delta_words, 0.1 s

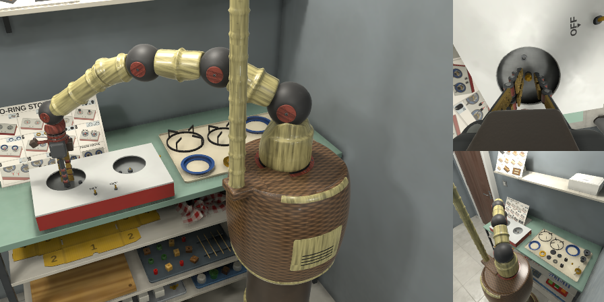R -582 1001 1335, 0 100 -1, 23 -1 -97, 26. Base. Camera 1079, 0 55 84, 100 -1 0

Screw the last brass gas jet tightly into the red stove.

R up 4 B500500500
